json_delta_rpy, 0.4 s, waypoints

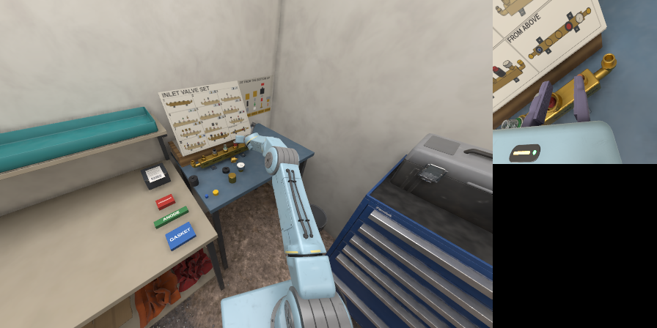R 926 -40 936, 92 2 -40, -4 -99 -16, 36. Head -13 38. Camera 24 165 1460, 76 -18 -62, -23 -97 0

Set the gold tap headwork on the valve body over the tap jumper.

{"arm": {"position": {"x": -41.3, "y": 20.0, "z": -0.4}, "rotation": {"roll": 19.1, "pitch": -10.1, "yaw": -13.4}}, "head": {"pan": 0.0, "tilt": -0.2}}
